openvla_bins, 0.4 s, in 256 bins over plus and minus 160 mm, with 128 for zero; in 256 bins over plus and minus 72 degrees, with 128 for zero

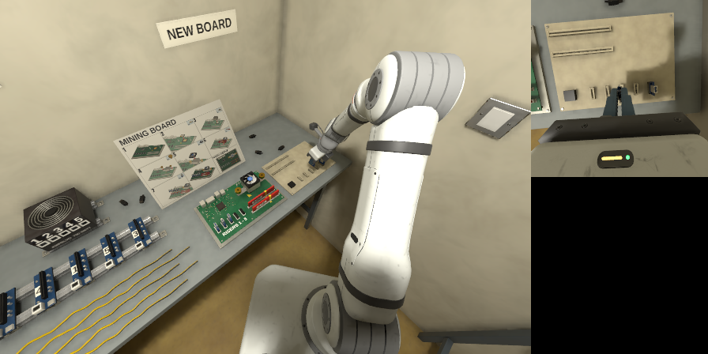R 207 -70 859, -16 39 91, 78 -52 36, 6. Base. Head 11 51. Camera 694, 0 -63 -78

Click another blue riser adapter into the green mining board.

62 157 89 131 133 125 0 128 128 128 128 128
